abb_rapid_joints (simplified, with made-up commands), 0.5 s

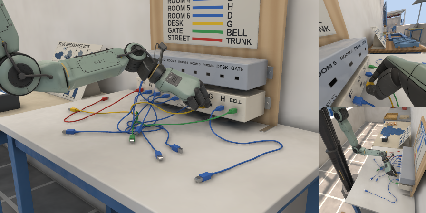R joints 29 10 87 -42 -60 110, 575 -408 82, 61 -31 -73, -43 -90 3, 3, tips 22 41 149, 21 70 151, 9 55 75, -14 52 67. Torso joints 757. Base. Camera -422 -690 366, 88 38 -27, 39 -92 -2
MoveAbsJ [29.2,10.2,87.0,-42.1,-59.5,110.0], v10, fine, tool0;
g_MoveTo 2.5;
Set_thumb [21.9,40.6,148.6];
Set_index [21.3,69.9,150.6];
Set_middle [8.5,54.5,75.2];
Set_ring [-13.6,52.0,67.0];
Set_torso [757.5];
Set_base [0.0,0.0,0.0];

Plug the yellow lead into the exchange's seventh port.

MoveAbsJ [29.1,10.7,86.2,-42.2,-59.8,109.8], v10, fine, tool0;
g_MoveTo 0.0;
Set_thumb [22.1,48.3,146.9];
Set_index [22.8,62.7,148.7];
Set_middle [8.5,53.5,76.2];
Set_ring [-13.6,51.1,67.5];
Set_base [-0.1,0.0,0.0];
